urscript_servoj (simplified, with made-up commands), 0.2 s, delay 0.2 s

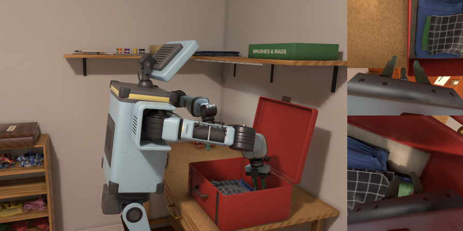R joints 92 27 -109 77 -102 72 24, 534 -210 113, 11 -17 -98, 51 -83 20, 32. L joints 98 30 -94 111 89 -86 68, 384 92 250, 0 -1 -100, -22 -98 1, 45. Torso joints 517. Base. Camera -309 -1365 767, 31 93 -21, 95 -32 2
right: servoj([1.5971, 0.4673, -1.9110, 1.3450, -1.7798, 1.2492, 0.4130])
right: rq_move(182)
left: servoj([1.7072, 0.5219, -1.6397, 1.9375, 1.5566, -1.4997, 1.1941])
left: rq_move(150)
set_torso([0.517])
set_base([0.000, 0.000, 0.0000])

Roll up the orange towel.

right: servoj([1.6448, 0.4957, -1.8730, 1.3918, -1.7229, 1.3012, 0.3956])
right: rq_move(179)
